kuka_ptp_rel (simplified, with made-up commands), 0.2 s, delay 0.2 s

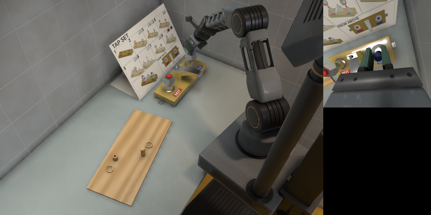R joints 28 40 92 34 25 124, 598 -239 996, 50 0 -86, 0 -100 0, 22. Torso joints 573. Base. Camera -149 724 1938, 46 -47 -76, -71 -70 0

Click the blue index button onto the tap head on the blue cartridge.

PTP_REL {A1 0.00, A2 0.78, A3 0.09, A4 1.14, A5 -0.72, A6 -1.25}
GRIP(0.2)
